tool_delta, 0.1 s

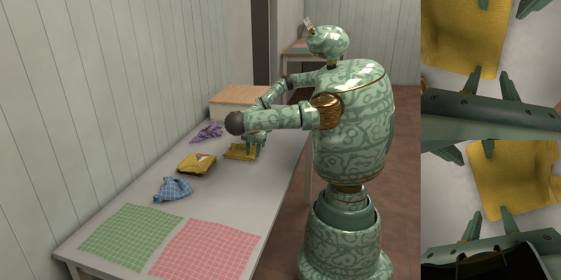R 179 741 1447, -16 97 -19, -89 -6 44, 38. L 137 741 1349, -8 100 -2, 89 6 -46, 38. Base. Camera 1558, -4 43 90, 100 9 0

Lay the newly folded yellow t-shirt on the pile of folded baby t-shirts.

R499501515497499500497 L501501516504499501497 B500500500
